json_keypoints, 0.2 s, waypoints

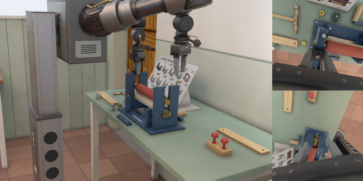R 417 -330 317, 0 1 -100, -90 -44 -1, 54. L 422 74 229, -1 0 -100, -4 -100 0, 33. Base. Camera -383 -1375 582, 47 84 -27, 88 -48 3
{"right": {"points": [416.6, -331.5, 437.3, 450.3, -314.3, 317.6, 384.0, -346.5, 317.0]}, "left": {"points": [423.0, 73.8, 349.1, 421.4, 47.3, 229.1, 423.3, 99.9, 229.0]}, "base": [0.0, 0.0, 0.000]}

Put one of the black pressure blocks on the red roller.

{"right": {"points": [417.1, -331.4, 436.7, 450.7, -314.2, 317.0, 384.4, -346.4, 316.5]}, "left": {"points": [423.3, 75.2, 302.3, 422.7, 55.2, 182.2, 423.9, 95.8, 182.3]}, "base": [-0.1, 0.0, 0.000]}
